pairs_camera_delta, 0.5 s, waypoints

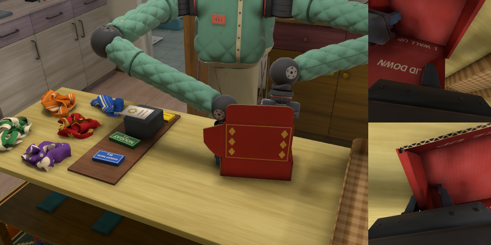R 141 133 1327, 6 85 52, 98 3 -17, 40. L 285 52 1192, -9 99 15, 98 11 -14, 0. Base. Camera 825, -4 -85 -52

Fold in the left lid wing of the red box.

R: position x=+1 y=+10 z=+7 rotation rx=+0.0 ry=-0.4 rz=+0.7 grip=+1 | L: position x=+9 y=-14 z=+75 rotation rx=+12.4 ry=+2.4 rz=-5.4 grip=+34 | base forward=+0 left=+0 turn_left=+0.0
